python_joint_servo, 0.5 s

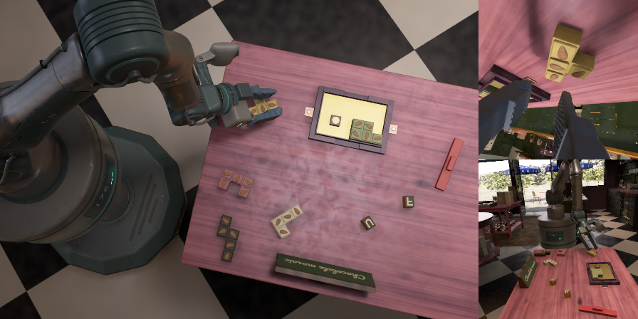R joints -34 43 136 -1 -48 -1, 473 308 57, 61 44 -66, -59 81 -1, 33. Torso joints 249. Base. Camera 513 -49 1272, -5 16 -99, 96 28 -1
arm.servo_j([-0.600, 0.747, 2.376, -0.020, -0.832, -0.011])
arm.gripper.move(0.033)
torso.move(0.249)
base.move(0.000, 0.000, 0.000)

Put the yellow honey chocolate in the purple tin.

arm.servo_j([-0.602, 0.772, 2.372, -0.018, -0.852, -0.012])
